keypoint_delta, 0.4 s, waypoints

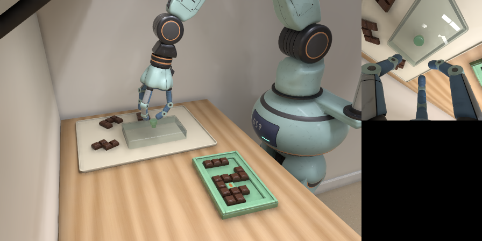R -86 375 729, -21 97 -8, 60 7 -79, 53, tips 0 -54 147, 21 12 147, -21 12 147. Base. Camera 484, 1 48 88, 100 -2 0

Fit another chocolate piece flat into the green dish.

R349532592530511506561502523t500500500i499500499m500500500 B500500500
